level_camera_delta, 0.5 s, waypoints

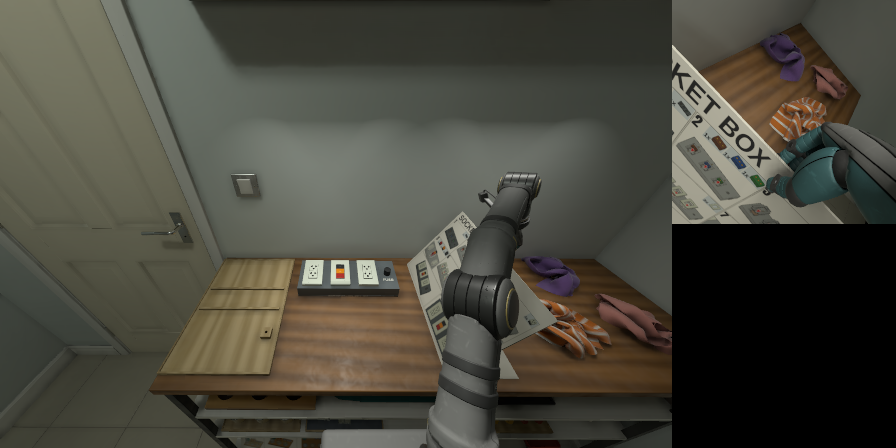R 435 427 468, -37 93 0, 93 37 -2, 0, tips 14 35 104, 22 44 105, 6 44 105. Base. Camera 676, 0 57 82, 100 0 0

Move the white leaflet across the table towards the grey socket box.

R423457501500500467500t503529483i494485492m498484490 B500500500
